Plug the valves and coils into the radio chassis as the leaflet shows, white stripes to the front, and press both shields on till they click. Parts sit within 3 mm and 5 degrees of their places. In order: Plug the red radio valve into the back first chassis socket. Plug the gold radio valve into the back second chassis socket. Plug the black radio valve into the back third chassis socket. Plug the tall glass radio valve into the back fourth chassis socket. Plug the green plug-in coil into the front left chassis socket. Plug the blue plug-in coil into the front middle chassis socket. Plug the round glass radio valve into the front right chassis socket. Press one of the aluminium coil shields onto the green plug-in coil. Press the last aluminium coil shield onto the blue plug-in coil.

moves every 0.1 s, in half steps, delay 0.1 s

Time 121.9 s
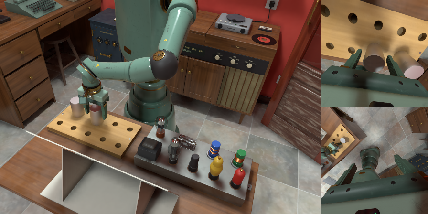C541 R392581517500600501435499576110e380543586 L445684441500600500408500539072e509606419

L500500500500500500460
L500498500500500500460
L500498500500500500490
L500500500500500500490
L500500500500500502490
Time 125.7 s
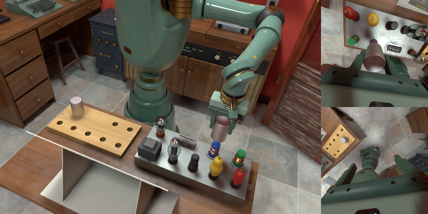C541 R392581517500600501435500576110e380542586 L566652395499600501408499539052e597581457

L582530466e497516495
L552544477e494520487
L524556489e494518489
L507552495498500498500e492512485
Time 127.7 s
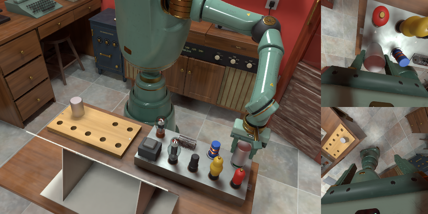C541 R392581517500600501435499576110e380543586 L581672388500600501408500539052e594587452

L502510500
L502510500
L500510500
L500508500
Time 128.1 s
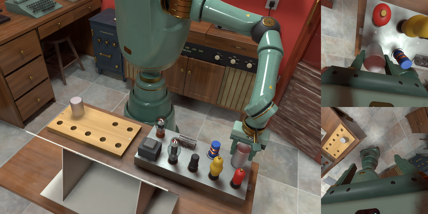C541 R392581517500600501435499576110e380543586 L581675389500600501408500539052e593587451

L500510500
L500510500
L500510500498500500500e499508504
L500510500
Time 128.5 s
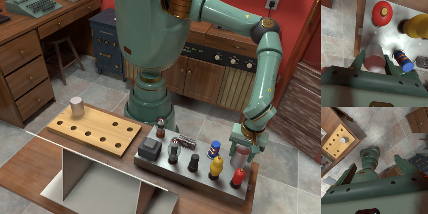C541 R392581517500600501435499576110e380543586 L581677389500600501408500539052e593588450

L502516500
L502520500
L502524498
L500502498
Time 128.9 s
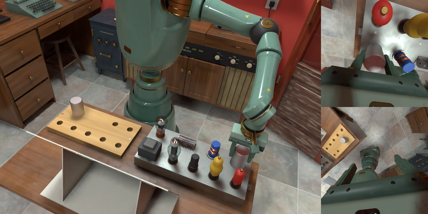C541 R392581518500600501435500576110e380542586 L581677389500600500408500539052e593588450

hold
hold
hold
hold
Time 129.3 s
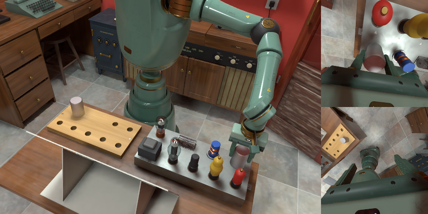C541 R392581517500600501435499576110e380542586 L581677389500600500408500539052e593588450

L500502498
L500500500
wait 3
R500500500 L500500498500500500520
hold
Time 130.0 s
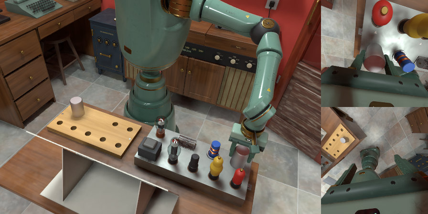C541 R392581517500600501435499576110e380542586 L581677389500600500408500539052e593588451

hold
hold
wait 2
L500486502
L499470504
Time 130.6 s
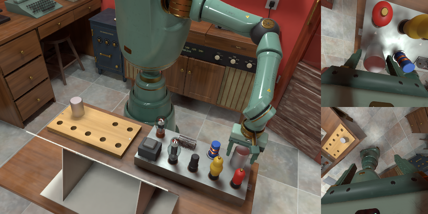C541 R392581517500600501435499576110e380542586 L581677388500600500408500539072e593588450

L493448505
L485430508
L470428514e513482522
L455432520502500500500e510484518
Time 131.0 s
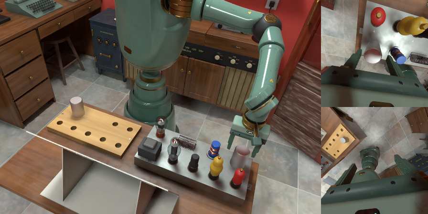C541 R392581517500600501435499576110e380542586 L579667389500600500408500539072e595585454

L437446527e505480509
L422460533e502482502
L410472535e497488493
L405484538e492490485
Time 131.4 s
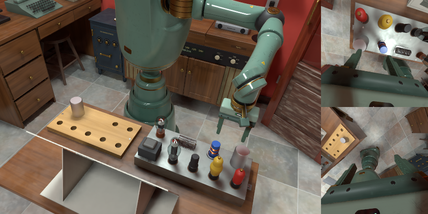C541 R392581517500600501435499576110e380542586 L567654395500600500408500539072e597581457

L399496542e487494476
L398504543e483494467
L399508542e478498460
L398510543e471502453
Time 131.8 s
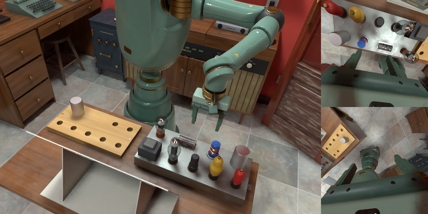C541 R392581517500600501435499576110e380542586 L546653403501600500408501539072e594579452

L399510542e462506446
L399510542e452506440
L401510542e447508437
L398510543e437512436
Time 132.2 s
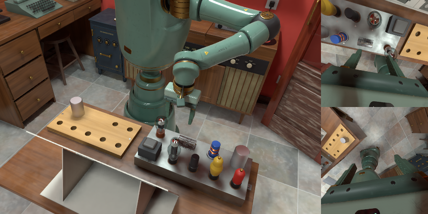C541 R392581517500600501435499576110e380542586 L524655412501600500408501539072e586580440

L399510542
L399510542
L401508540
L401510542
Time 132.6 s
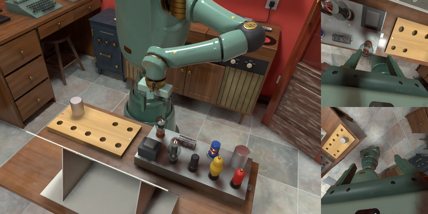C541 R392581517500600501435499576110e380542586 L499658422501600500408501539072e565584423

L401510542
L401508542e394510462
L401508542
L401508540
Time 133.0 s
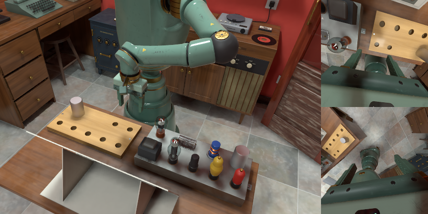C541 R392581517500600501435499576110e380542586 L480660429501600500408501539072e547587416

L403510540
L403510542
L399510542
L399510540
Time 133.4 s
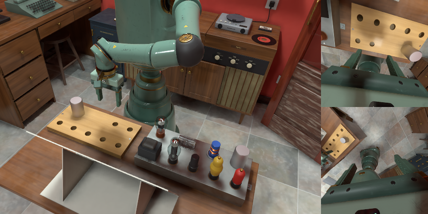C541 R392581517500600501435499576110e380542586 L458663438501600500408501539072e522589413

L403512540
L403514540
L407518539
L416520534
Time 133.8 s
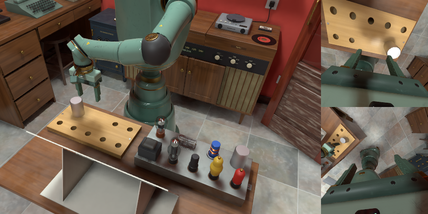C541 R392581517500600501435499576110e380542586 L436665447501600500408501539072e499592419

L442522524
L468520511
L490512502
hold
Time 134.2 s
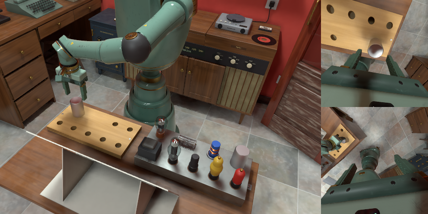C541 R392581517500600501435499576110e380542586 L423670452501600500408501539072e486596426

hold
hold
L501506496
L501514494
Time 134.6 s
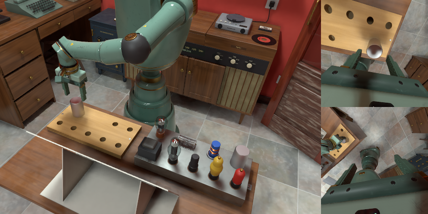C541 R392581517500600501435499576110e380542586 L423671453500600500408500539072e486597426

L501528494
L500540498
L500544500
L500542500500498502500
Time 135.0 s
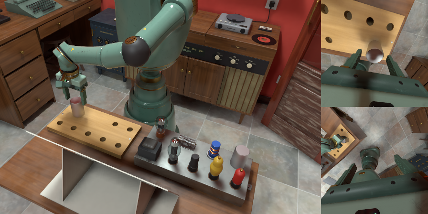C541 R392581517500600501435499576110e380542586 L423677451500600500408500539072e486600427

L500532500
L502520500
L502508500
hold
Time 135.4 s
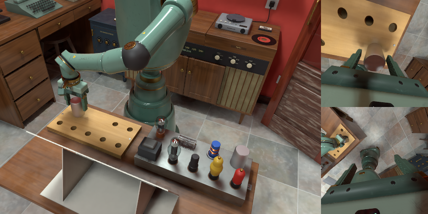C541 R392581517500600501435499576110e380542586 L423684451500600500408500538072e486605428

hold
L500500500500500500460
L500500500500500500460
L500498502500500500460
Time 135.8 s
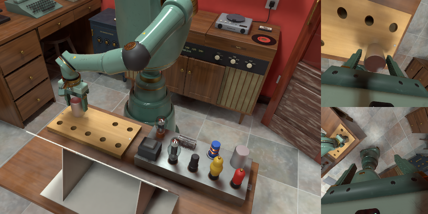C541 R392581517500600501435499576110e380542586 L423684451500600500408500538057e486605428

L500498500500500500490
L502498500500500500490
L502500500500500500490
hold
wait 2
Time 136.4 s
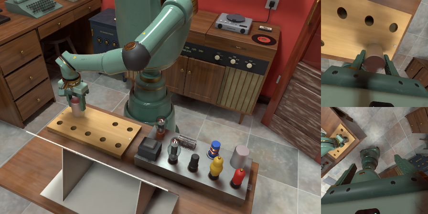C541 R392581517500600501435499576110e380542586 L423684451500600500408500538051e486605428

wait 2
L502482500
L504466499
L515446494
L530432488
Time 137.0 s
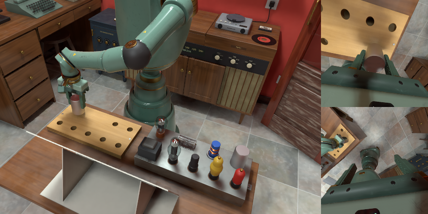C541 R392581517500600501435499576110e380542586 L424680451500600500408500538051e487603427

L554430480
L573436472
L588446465
L597456462
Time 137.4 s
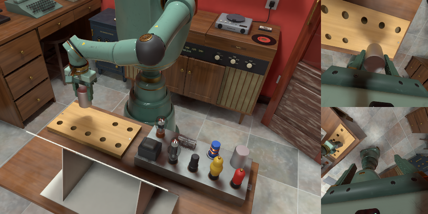C541 R392581517500600501435500576110e380542586 L438664445499600500408499538051e503592417

L601466460
L603472461
L603478459
L603480459
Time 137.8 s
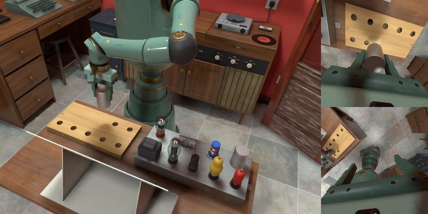C541 R392581517500600501435500576110e380542586 L460657437499600500408499538051e526587413

L605482459
L605482459
L603482459
L603482459
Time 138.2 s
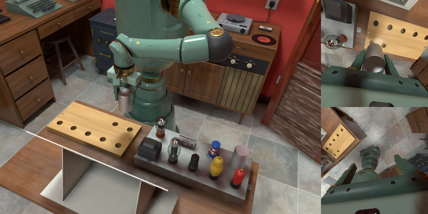C541 R392581517500600501435500576110e380542586 L480654429499600500408499538051e546585415

L605482459
L607482457500502498500
L603482459
L603482459
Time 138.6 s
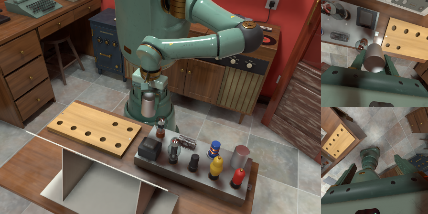C541 R392581517500600501435500576110e380542586 L504649419499600500408499539051e575582429

L605482459
L605482459e565500568
L605484459e555506567
L603488459e545504561
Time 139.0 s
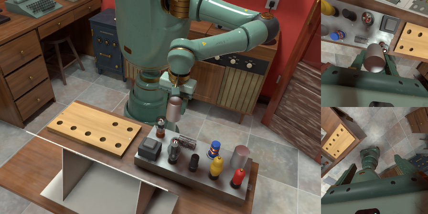C541 R392581517500600501435500576110e380542586 L524646411499600501408499539051e587581441

L605494459e534504554
L603500459e526506544
L597510462498500498500e519510535
L586524466e513510524
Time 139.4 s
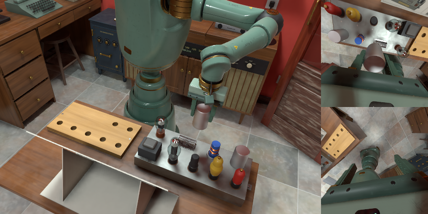C541 R392581517500600501435500576110e380543586 L546645403499600501408499539051e595582453

L567540474e506512513
L547554481e501516504
L528568488e497522495
L513574494e495518491
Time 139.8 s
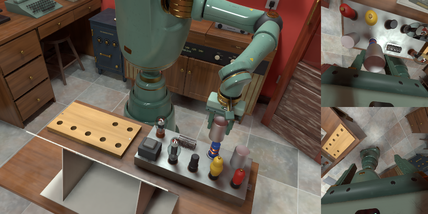C541 R392581517500600501435499576110e380542586 L560657397500600501408499539051e596586456

L505560497e494512487
L500540500e496506489
L498520502e497504493
Le500502498
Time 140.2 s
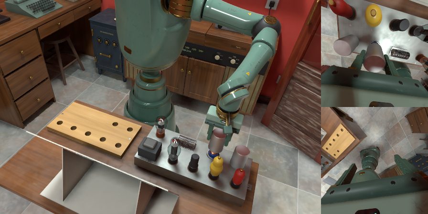C541 R392581517500600501435499576110e380542586 L560667397500600501408500539051e595588455

L500500500
hold
hold
L500502502
L498506502
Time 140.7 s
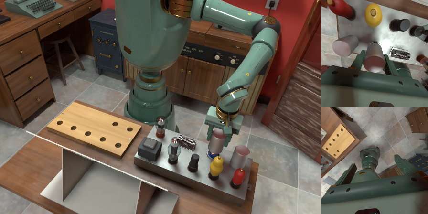C541 R392581517500600501435499576110e380542586 L560667397500600500408500539051e595588454

L500508500
L500510500
L500510500
L500510500
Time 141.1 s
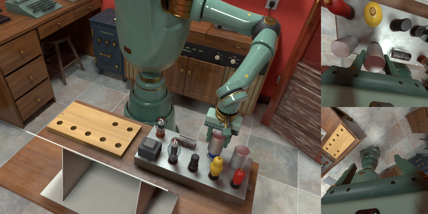C541 R392581517500600501435499576110e380542586 L560669397500600501408500539051e595588454

L502510500
L500510500
L500510500
L500510502
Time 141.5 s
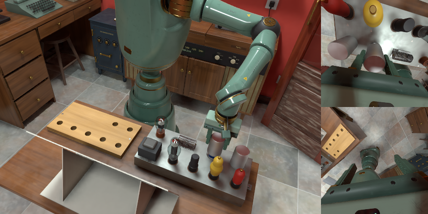C541 R392581517500600501435499576110e380542586 L560672397500600501408500539051e594588453

L500510502e498508500
L500510500e498506498
L502510500e497504495
L500510500e498502498
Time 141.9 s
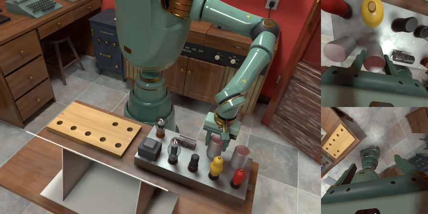C541 R392581517500600501435499576110e380542586 L560674397500600501408500539051e594589452

L500510500e497504495
L500510500
L500508500
L500510500
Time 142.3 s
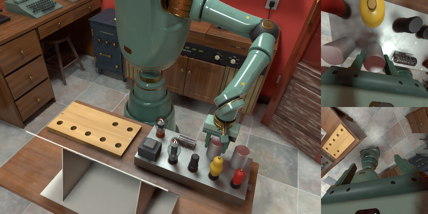C541 R392581517500600501435499576110e380542586 L560677397500600501408500539051e593590452

L502514500
L502518500
L502522500500500500500
L500502498
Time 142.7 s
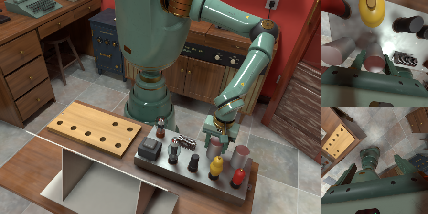C541 R392581517500600501435500576110e380542586 L560677397500600500408500539051e593590451

hold
hold
hold
hold
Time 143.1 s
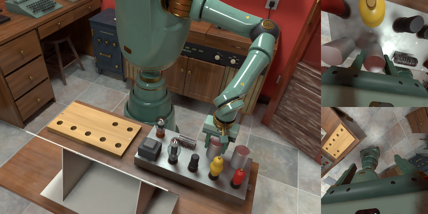C541 R392581517500600501435499576110e380542586 L560677397500600500408500539051e593589451

hold
L500500500
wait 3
L500500500500500500521
hold
